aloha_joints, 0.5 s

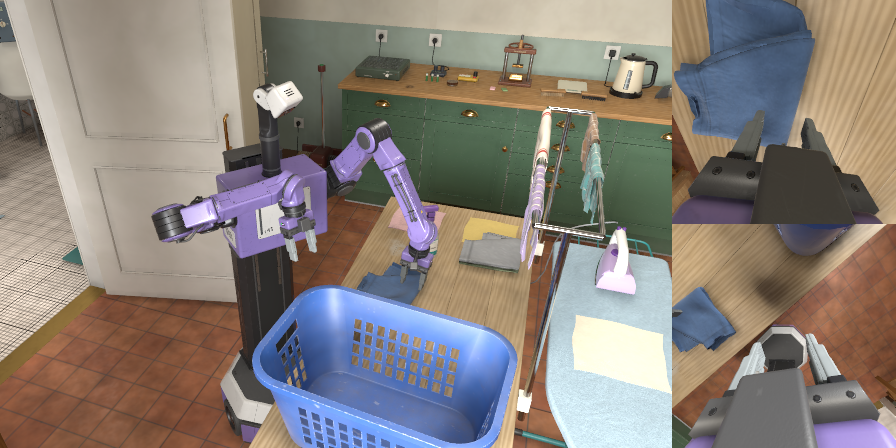R joints 121 36 93 123 -35 -110 114, 363 -49 1081, 24 5 -97, 18 -98 0, 60. L joints 147 2 -13 115 23 -44 112, 429 319 869, -8 -5 -100, 84 54 -9, 54. Torso joints 701. Base. Camera 1602 -645 2032, -74 42 -53, 50 87 -1
[2.566, 0.041, -0.224, 2.009, 0.400, -0.764, 1.959, 0.58, 2.121, 0.624, 1.618, 2.155, -0.616, -1.916, 1.985, 0.64, 0.701, 0.000, 0.000, 0.000]

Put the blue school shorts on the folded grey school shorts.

[2.430, 0.085, -0.216, 1.959, 0.391, -0.688, 1.909, 0.58, 2.120, 0.624, 1.618, 2.155, -0.617, -1.916, 1.985, 0.64, 0.701, 0.000, 0.000, 0.000]
